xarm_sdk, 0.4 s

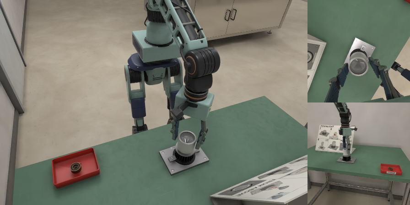R 612 -108 963, 1 -1 -100, -71 -70 0, 69. Base. Camera 1011 -373 1506, -72 26 -65, 32 95 3
arm.set_servo_cartesian([611.6, -108.2, 963.2, -180.0, -0.6, -45.3])
arm.set_gripper_position(426)
base.move(0.0, 0.0, 0.0)

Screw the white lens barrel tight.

arm.set_servo_cartesian([611.4, -107.8, 962.9, -180.1, -0.5, -32.0])
arm.set_gripper_position(278)
base.move(-0.1, 0.0, 0.0)
